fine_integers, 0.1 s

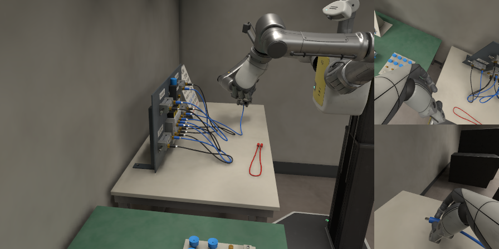R 461 -499 85, 10 -54 -83, -99 -10 -5, 0, tips 18 39 122, 19 62 123, 7 49 66, -11 47 60. L 458 502 464, -12 -74 -66, -60 -48 64, 12, tips 16 -31 122, 18 -71 124, 7 -47 80, -11 -43 71. Base. Camera 472 1555 759, 16 -91 -37, -99 -17 0
46108,-49859,8543,19965,-18392,6491,35,1778,3881,12166,1891,6193,12306,736,4879,6641,-1089,4672,5956,45844,50207,46357,21636,-7951,1902,1158,1642,-3081,12224,1775,-7061,12378,661,-4658,7980,-1072,-4344,7124,0,0,0

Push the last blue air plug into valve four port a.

45973,-46527,12792,21574,-17259,7131,0,1978,6281,10966,2391,3893,10806,736,4916,6732,-1087,4630,5951,45850,50239,46334,21633,-7942,1900,1178,1666,-3075,12232,1751,-7023,12370,623,-4713,7942,-1074,-4342,7133,23,1,4
